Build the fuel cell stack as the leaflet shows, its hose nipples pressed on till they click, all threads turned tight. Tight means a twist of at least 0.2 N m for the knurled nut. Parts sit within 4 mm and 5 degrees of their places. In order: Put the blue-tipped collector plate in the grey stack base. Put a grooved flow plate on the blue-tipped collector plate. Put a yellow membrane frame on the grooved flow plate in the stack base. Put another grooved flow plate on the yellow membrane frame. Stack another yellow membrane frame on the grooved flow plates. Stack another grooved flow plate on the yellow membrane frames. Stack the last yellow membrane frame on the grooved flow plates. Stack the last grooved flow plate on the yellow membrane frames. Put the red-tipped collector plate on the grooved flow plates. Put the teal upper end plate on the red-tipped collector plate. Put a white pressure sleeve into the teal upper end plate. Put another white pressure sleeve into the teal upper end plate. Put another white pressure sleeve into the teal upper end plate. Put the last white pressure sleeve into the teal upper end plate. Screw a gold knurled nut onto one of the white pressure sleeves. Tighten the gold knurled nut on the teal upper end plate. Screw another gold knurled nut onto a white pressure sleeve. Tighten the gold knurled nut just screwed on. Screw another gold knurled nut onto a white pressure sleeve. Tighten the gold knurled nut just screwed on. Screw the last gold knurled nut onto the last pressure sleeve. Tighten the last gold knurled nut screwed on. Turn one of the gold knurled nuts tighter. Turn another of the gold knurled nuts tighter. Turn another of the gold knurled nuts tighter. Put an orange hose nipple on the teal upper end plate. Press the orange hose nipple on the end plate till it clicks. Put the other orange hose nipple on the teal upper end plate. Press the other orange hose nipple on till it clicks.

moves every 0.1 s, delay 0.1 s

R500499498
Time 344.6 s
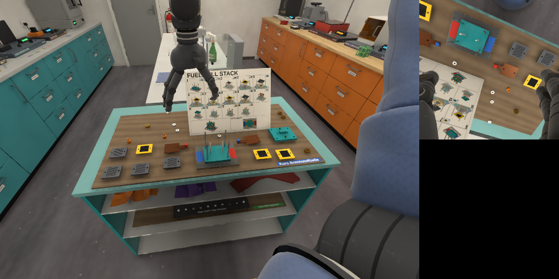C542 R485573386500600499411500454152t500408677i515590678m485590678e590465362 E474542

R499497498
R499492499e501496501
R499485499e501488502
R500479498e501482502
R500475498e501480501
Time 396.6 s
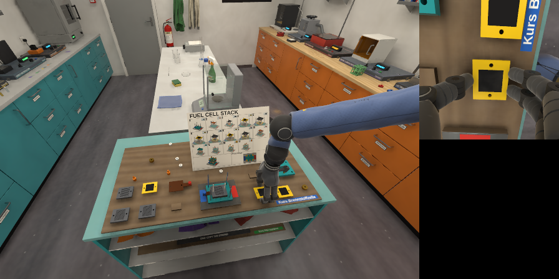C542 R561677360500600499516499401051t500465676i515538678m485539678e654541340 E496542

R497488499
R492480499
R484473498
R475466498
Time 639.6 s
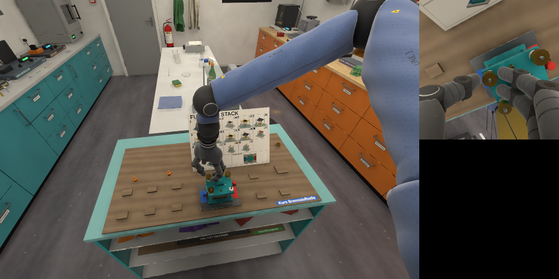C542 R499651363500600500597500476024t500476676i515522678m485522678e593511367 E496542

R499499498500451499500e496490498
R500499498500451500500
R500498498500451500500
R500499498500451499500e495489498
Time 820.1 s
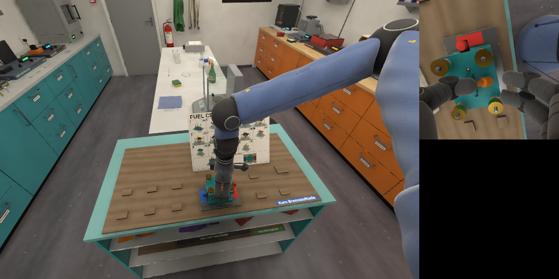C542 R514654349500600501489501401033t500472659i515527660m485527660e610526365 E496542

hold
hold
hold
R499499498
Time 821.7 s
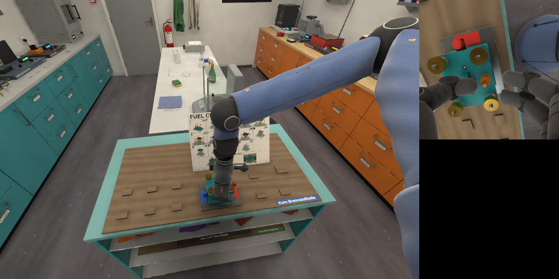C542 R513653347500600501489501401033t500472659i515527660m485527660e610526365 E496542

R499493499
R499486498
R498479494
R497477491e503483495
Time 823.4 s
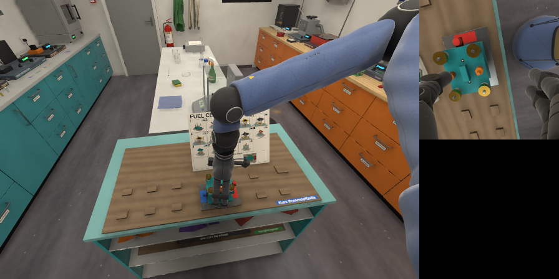C542 R512643343500600501489501401136t500422679i515581680m485580680e609517363 E496542

Rt500492498i500505498m500506498
Rt500495498i500502499m500502499
Rt500501499i500497500m500497500
Rt500511499i500488500m500488500
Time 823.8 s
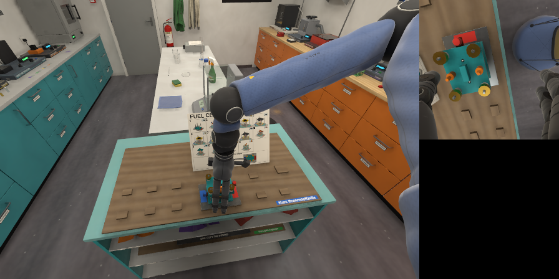C542 R512643343500600501489501401152t500410677i515590678m485590678e609517363 E496542

Ri500488500
Rt500510499i500489499m500490499
Rt500507500i500489500m500490500
Rt500506500i500488500m500489500
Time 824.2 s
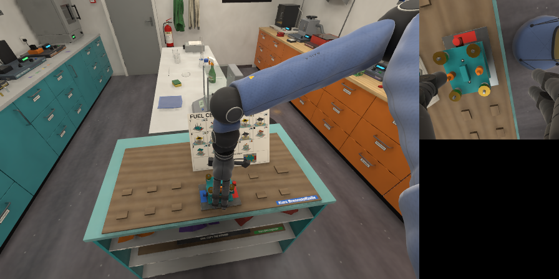C542 R512643343500600501489501401130t500423677i515575678m485576678e609517363 E496542

Rt500506500i500488500m500488500
Rt500506500i500488500m500489500
Rt500507500i500488500m500489500
Rt500508500i500488500m500488500
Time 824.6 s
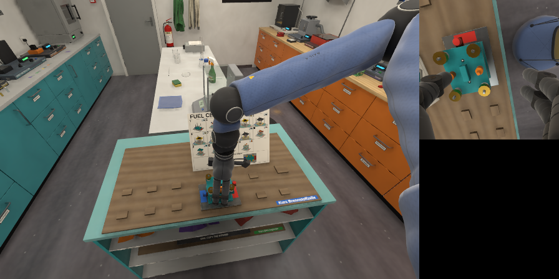C542 R512643343500600501489501401108t500431677i515560678m485562678e609517363 E496542

Rt500508500i500488500m500489500
Rt500509500i500488500m500488500
Rt500509500i500488500m500488500
Rt500509500i500488500m500488500
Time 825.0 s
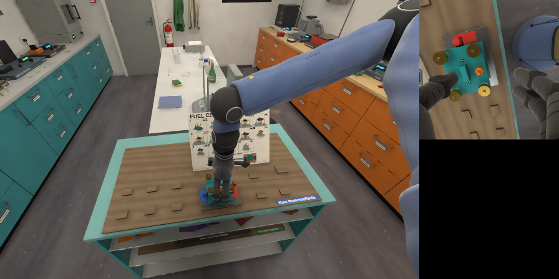C542 R512643343500600501489501401084t500441677i515546678m485548678e609517363 E496542

Rt500509500i500488500m500488500
Rt500511500i500488500m500488500
Rt500512500i500488500m500488500
Rt500512500i500488500m500487500
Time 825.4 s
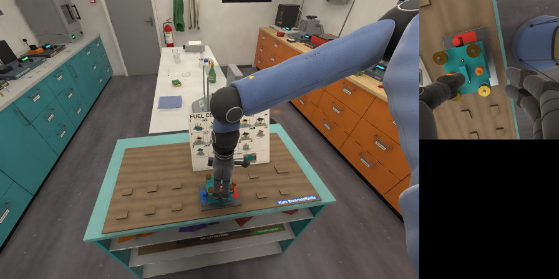C542 R512643343500600501489501401058t500453677i515532678m485534678e609517363 E496542

Rt500512500i500488500m500487500
Rt500513500i500494500m500493500
Rt500513500i500495500m500494500
Rt500513500m500496500
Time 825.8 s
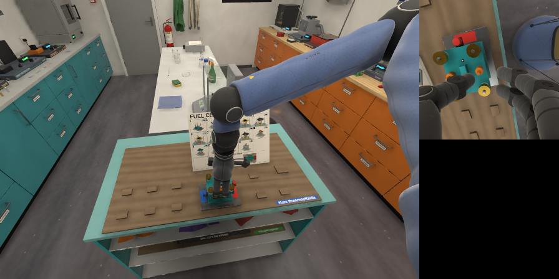C542 R512643343500600501489501401030t500468677i515520678m485521678e609517363 E496542

Rt500502499m500498499
Rt500503499i500496499m500495499
Ri500499500m500499500
Rt500506499i500497499m500497499
hold
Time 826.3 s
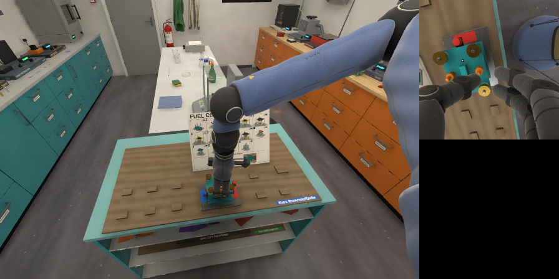C542 R512643343500600501489501401018t500476676i515517678m485516678e609517363 E496542

hold
Rt500498501i500502501m500501501
Rt500501500i500499500m500499500
Rt500501501i500502501m500502501
Rt500501500i500500499m500499500
Ri500502500m500502500
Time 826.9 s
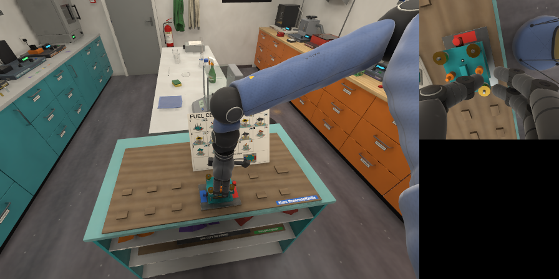C542 R512643343500600501489501401013t500481676i515516678m485516678e609517363 E496542

hold
R499503499
R499506499t500501500
R499508499
R499506499
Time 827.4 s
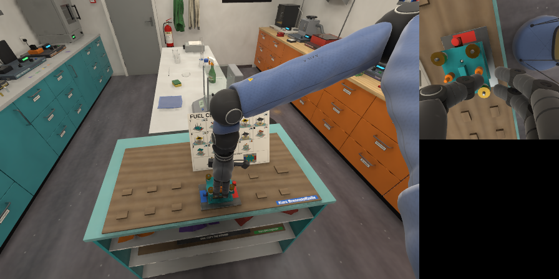C542 R512645343500600500489501401014t500481676i515517678m485518678e609519364 E496542

R499503499
hold
hold
R499501499
R499502499
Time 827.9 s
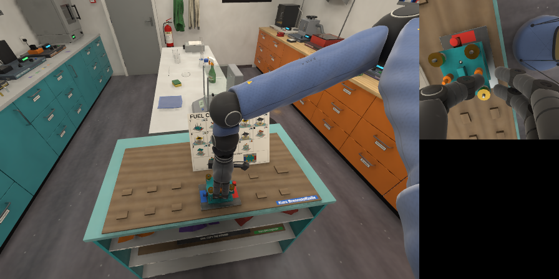C542 R512646343500600501489501401014t500481676i515517678m485518678e609520364 E496542

R499503499
R499503499
R499504499
R499505498t500499501
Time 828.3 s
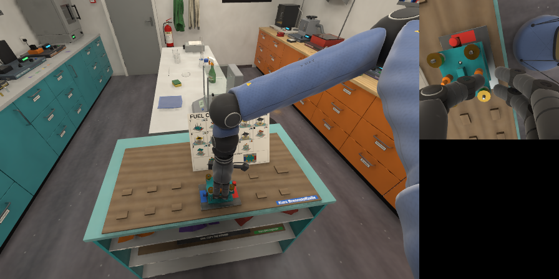C542 R512647343500600501489501401013t500482676i515517678m485518678e608521365 E496542

R500507498t500498502
R500509498t500497502
R500510499t500495503
R500512499t500493504
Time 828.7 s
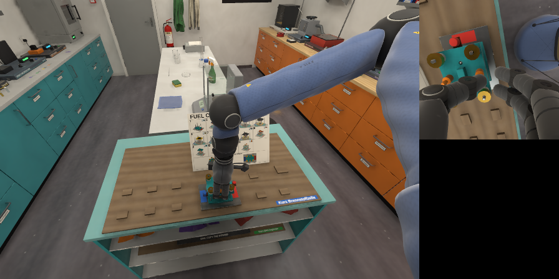C542 R512648344500600502489502401010t500485674i515517678m485518678e608522365 E496542

hold
Rt500491505
Rt500490505
Rt500489506
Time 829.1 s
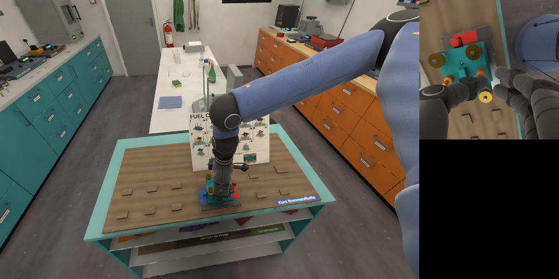C542 R512648345500600503489503401009t500487673i515517678m485518678e608522365 E496542

Rt500487506
Rt500487507
R500513497t500485507
R500514497t500486507
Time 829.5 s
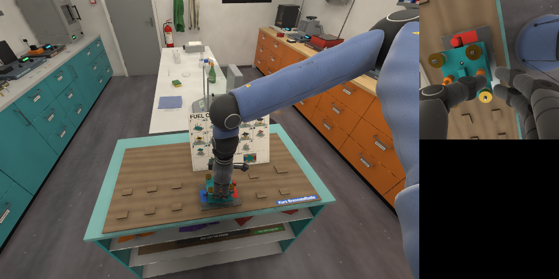C542 R512648345500600503489503401010t500485674i515517678m485518678e608522366 E496542

R500515497t500485507
R500516497t500484507
hold
Rt500483507
